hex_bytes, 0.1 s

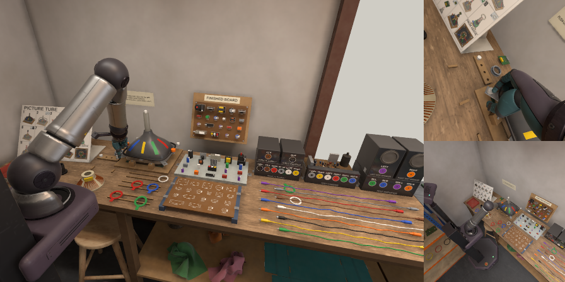R -473 626 1013, 0 100 0, -47 0 89, 12, tips 15 27 124, 15 66 125, 7 43 74, -10 41 65, -22 40 59. Base. Camera 708, 1 46 89, 100 -3 0

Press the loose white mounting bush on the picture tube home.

7FE804825800800800DDD800800800800800800800800800800800800800800800800800800
